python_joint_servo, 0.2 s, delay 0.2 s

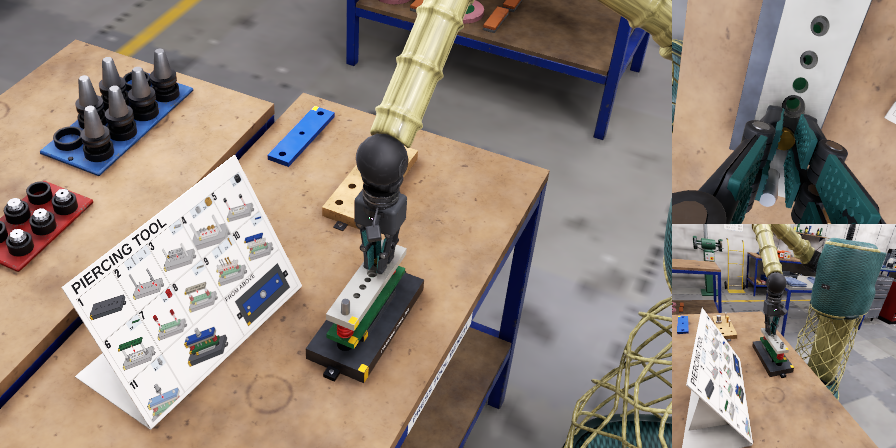R joints 121 12 45 102 -61 -52 -1, 704 33 141, -1 0 -100, 93 -38 0, 13. Torso joints 728. Base. Camera 651 1275 1387, 8 -73 -68, -99 -10 0
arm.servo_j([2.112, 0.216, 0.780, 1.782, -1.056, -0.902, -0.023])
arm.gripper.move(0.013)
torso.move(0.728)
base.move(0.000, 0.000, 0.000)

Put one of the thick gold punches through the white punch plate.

arm.servo_j([2.106, 0.216, 0.781, 1.781, -1.062, -0.901, -0.020])
arm.gripper.move(0.000)
